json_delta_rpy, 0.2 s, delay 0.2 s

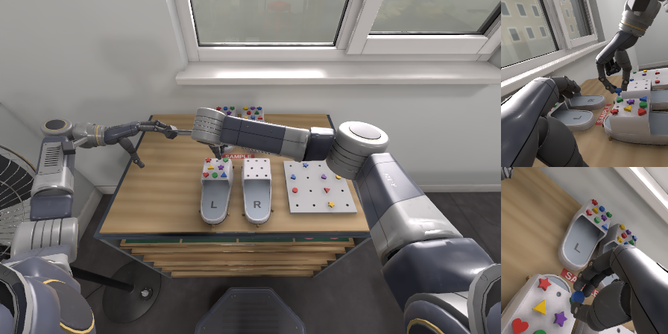R 553 103 132, 1 -1 -100, 100 1 1, 12, tips 14 31 125, 24 58 125, 7 58 126, -10 41 62, -21 39 56. L 543 299 156, -8 -65 -76, -52 68 -53, 96, tips 15 23 117, 21 -116 118, 4 -117 119, -12 -117 115, -28 -114 95. Base. Head 0 52. Camera 110 3 622, 61 0 -79, 0 -100 0

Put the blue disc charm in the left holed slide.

{"right": {"position": {"x": 1.4, "y": 2.2, "z": -3.4}, "grip": 0.00}}
